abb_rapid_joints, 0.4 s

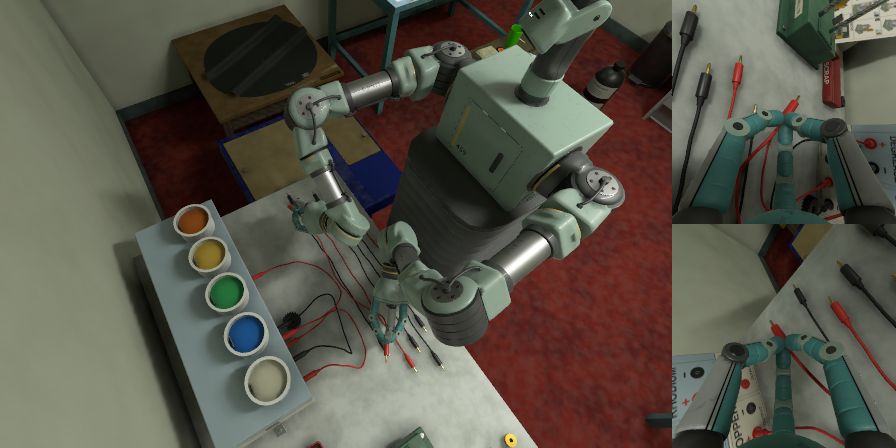R joints 92 11 -124 103 123 -137 40, 483 -207 882, 23 -75 -62, -17 60 -78, 2, tips 0 -8 145, 9 4 146, -8 4 146. L joints 92 10 -132 119 114 -141 45, 459 210 878, 49 67 -55, 34 44 83, 2, tips 0 8 145, 9 -3 146, -9 -3 146. Torso joints 367. Base. Camera 678 296 1788, -26 -40 -88, -86 51 2
T_ROB_R: MoveAbsJ [91.8,11.2,-124.0,102.6,123.2,-136.8,39.6], vmax, fine, tool0;
T_ROB_R: g_MoveTo 2.2;
T_ROB_R: Set_thumb [0.0,-7.8,145.4];
T_ROB_R: Set_index [9.5,3.9,145.6];
T_ROB_R: Set_middle [-8.4,3.8,146.1];
T_ROB_L: MoveAbsJ [92.0,10.3,-131.5,119.1,113.7,-141.4,44.6], vmax, fine, tool0;
T_ROB_L: g_MoveTo 2.0;
T_ROB_L: Set_thumb [0.0,8.4,145.1];
T_ROB_L: Set_index [9.0,-3.2,145.7];
T_ROB_L: Set_middle [-8.7,-2.9,146.1];
Set_torso [366.7];
Set_base [0.0,0.0,0.0];

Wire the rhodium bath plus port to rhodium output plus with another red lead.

T_ROB_R: MoveAbsJ [95.3,17.2,-121.8,117.8,113.4,-141.8,32.6], vmax, fine, tool0;
T_ROB_R: g_MoveTo 0.0;
T_ROB_R: Set_thumb [0.0,-6.7,145.0];
T_ROB_R: Set_index [4.9,2.7,143.5];
T_ROB_R: Set_middle [-3.4,2.6,143.8];
T_ROB_L: MoveAbsJ [91.3,10.2,-125.1,126.4,105.7,-147.6,34.4], vmax, fine, tool0;
T_ROB_L: g_MoveTo 0.0;
T_ROB_L: Set_thumb [0.0,7.1,144.4];
T_ROB_L: Set_index [4.0,-2.0,143.3];
T_ROB_L: Set_middle [-3.0,-1.9,143.6];
Set_torso [365.8];
Set_base [0.1,0.0,0.0];
